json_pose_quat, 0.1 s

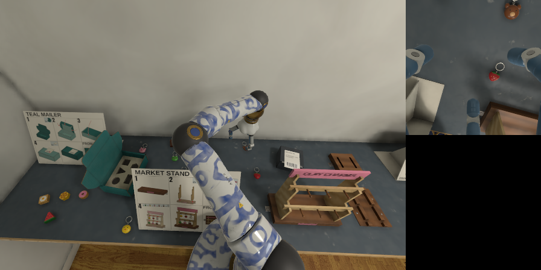R 569 -21 969, 11 3 -99, -18 -98 -5, 90, tips 0 -58 147, 44 26 147, -43 25 147. Base. Head 2 48. Camera 19 154 1606, 67 2 -74, 4 -100 0
{"arm": {"position": [0.569, -0.021, 0.969], "rotation": [0.020, -0.994, 0.092, -0.052], "gripper": 0.090, "thumb": [0.000, -0.058, 0.147], "index": [0.044, 0.026, 0.147], "middle": [-0.043, 0.025, 0.147]}, "base": [0.000, 0.000, 0.000], "head": [0.035, 0.839]}

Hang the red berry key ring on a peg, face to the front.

{"arm": {"position": [0.551, -0.049, 0.934], "rotation": [0.018, -0.986, 0.152, -0.062], "gripper": 0.072, "thumb": [0.000, -0.050, 0.146], "index": [0.034, 0.020, 0.141], "middle": [-0.033, 0.019, 0.139]}}
